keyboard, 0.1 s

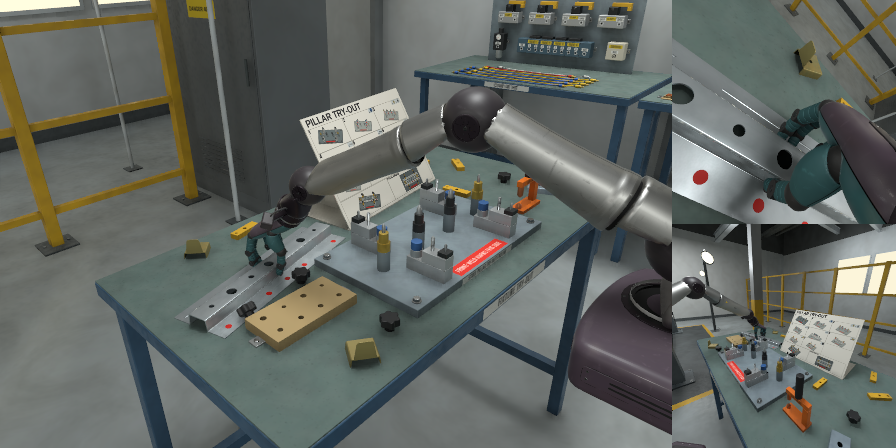R -170 593 989, 1 100 0, -85 1 52, 40, tips 15 18 124, 24 73 125, 6 73 125, -10 42 56, -22 41 52. Base. Camera 591, -2 45 89, 100 4 0

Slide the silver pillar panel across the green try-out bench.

> a5 w3 x15 thumb 0 1 -1 index 0 1 1 middle 0 1 0 ring 0 1 -1
